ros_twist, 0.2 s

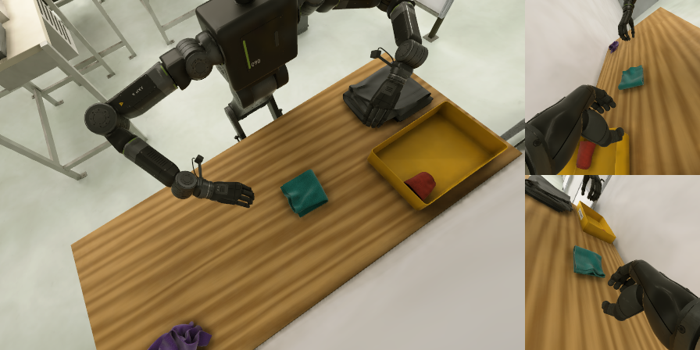R 372 -323 948, 18 25 -95, 55 78 31, 33, tips 15 23 124, 21 70 125, 4 71 125, -12 70 121, -28 73 109. L 401 221 999, 7 -19 -98, -34 92 -20, 45, tips 15 -19 124, 21 -79 125, 4 -80 125, -12 -81 122, -28 -82 110. Base. Camera 718 -326 1786, -41 11 -91, 53 84 -14

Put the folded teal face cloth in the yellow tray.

right_twist: {linear: {x: 0.000, y: 0.000, z: 0.000}, angular: {x: 0.00, y: 0.00, z: 0.00}}
right_gripper: {position: 0.033}
right_thumb: {thumb_x: 0.000, thumb_y: 0.000, thumb_z: 0.000}
right_index: {index_x: 0.000, index_y: 0.000, index_z: 0.000}
right_middle: {middle_x: 0.000, middle_y: 0.000, middle_z: 0.000}
right_ring: {ring_x: 0.000, ring_y: 0.000, ring_z: 0.000}
right_little: {little_x: 0.000, little_y: 0.000, little_z: 0.000}
left_twist: {linear: {x: 0.041, y: -0.171, z: -0.041}, angular: {x: 0.00, y: -0.04, z: -0.34}}
left_gripper: {position: 0.052}
left_thumb: {thumb_x: 0.001, thumb_y: 0.007, thumb_z: 0.000}
left_index: {index_x: 0.000, index_y: 0.005, index_z: 0.000}
left_middle: {middle_x: 0.000, middle_y: 0.000, middle_z: 0.000}
left_ring: {ring_x: 0.000, ring_y: 0.000, ring_z: 0.000}
left_little: {little_x: 0.000, little_y: 0.000, little_z: 0.000}
cmd_vel: {linear: {x: 0.000, y: 0.000}, angular: {z: 0.00}}
